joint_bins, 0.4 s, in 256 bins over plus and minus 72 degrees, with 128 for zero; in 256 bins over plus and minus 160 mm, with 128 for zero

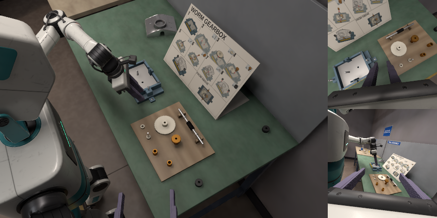R joints -31 34 64 134 -45 81 -55, 280 -266 234, 47 87 -12, 88 -45 14, 128. L joints 90 49 -79 128 -104 86 57, 442 138 110, 39 -14 -91, -36 -93 0, 32. Torso joints 339. Base. Camera 250 -445 936, 25 48 -84, 88 -48 -2

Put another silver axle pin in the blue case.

128 128 128 128 128 128 128 255 130 102 125 126 127 126 129 63 128 128 128 128
